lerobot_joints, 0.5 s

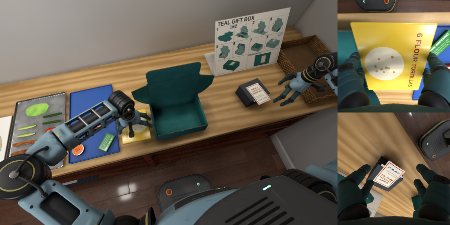R joints 118 88 -113 90 -83 90 43, 430 -508 1020, 9 11 -99, -75 66 1, 90, tips 18 -53 131, 19 52 131, -19 53 131, -19 -53 131. L joints 117 46 -123 108 -76 72 144, 455 192 981, 0 0 -100, 2 100 0, 112, tips 19 71 128, 19 -71 128, -19 -71 128, -19 71 128. Torso joints 721. Base. Camera 163 87 1681, 41 -8 -91, -24 -97 -2
{"right_j1.pos": 118.3, "right_j2.pos": 88.2, "right_j3.pos": -113.5, "right_j4.pos": 90.1, "right_j5.pos": -83.1, "right_j6.pos": 89.6, "right_j7.pos": 43.0, "right_grip.pos": 80, "right_thumb_x.pos": 18.5, "right_thumb_y.pos": -53.2, "right_thumb_z.pos": 131.0, "right_index_x.pos": 18.6, "right_index_y.pos": 52.5, "right_index_z.pos": 131.3, "right_middle_x.pos": -18.6, "right_middle_y.pos": 52.7, "right_middle_z.pos": 131.3, "right_ring_x.pos": -18.6, "right_ring_y.pos": -53.0, "right_ring_z.pos": 130.9, "left_j1.pos": 116.8, "left_j2.pos": 46.3, "left_j3.pos": -123.5, "left_j4.pos": 108.4, "left_j5.pos": -76.5, "left_j6.pos": 71.9, "left_j7.pos": 143.5, "left_grip.pos": 100, "left_thumb_x.pos": 18.6, "left_thumb_y.pos": 70.7, "left_thumb_z.pos": 127.9, "left_index_x.pos": 18.6, "left_index_y.pos": -71.2, "left_index_z.pos": 127.9, "left_middle_x.pos": -18.6, "left_middle_y.pos": -71.1, "left_middle_z.pos": 127.8, "left_ring_x.pos": -18.6, "left_ring_y.pos": 71.0, "left_ring_z.pos": 127.9, "t1.pos": 720.7, "forward.pos": 0.0, "left.pos": 0.0, "turn_left.pos": 0.0}

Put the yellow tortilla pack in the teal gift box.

{"right_j1.pos": 118.3, "right_j2.pos": 88.3, "right_j3.pos": -113.5, "right_j4.pos": 90.1, "right_j5.pos": -83.1, "right_j6.pos": 89.6, "right_j7.pos": 42.8, "right_grip.pos": 80, "right_thumb_x.pos": 18.5, "right_thumb_y.pos": -53.6, "right_thumb_z.pos": 130.9, "right_index_x.pos": 18.6, "right_index_y.pos": 52.8, "right_index_z.pos": 131.2, "right_middle_x.pos": -18.6, "right_middle_y.pos": 52.5, "right_middle_z.pos": 131.1, "right_ring_x.pos": -18.6, "right_ring_y.pos": -53.1, "right_ring_z.pos": 130.8, "left_j1.pos": 116.9, "left_j2.pos": 46.3, "left_j3.pos": -123.4, "left_j4.pos": 108.5, "left_j5.pos": -76.4, "left_j6.pos": 71.9, "left_j7.pos": 143.7, "left_grip.pos": 99, "left_thumb_x.pos": 18.6, "left_thumb_y.pos": 55.5, "left_thumb_z.pos": 132.9, "left_index_x.pos": 18.6, "left_index_y.pos": -47.6, "left_index_z.pos": 134.9, "left_middle_x.pos": -18.6, "left_middle_y.pos": -47.4, "left_middle_z.pos": 134.5, "left_ring_x.pos": -18.6, "left_ring_y.pos": 47.8, "left_ring_z.pos": 134.7, "t1.pos": 720.8, "forward.pos": -8.0, "left.pos": -18.9, "turn_left.pos": 0.0}
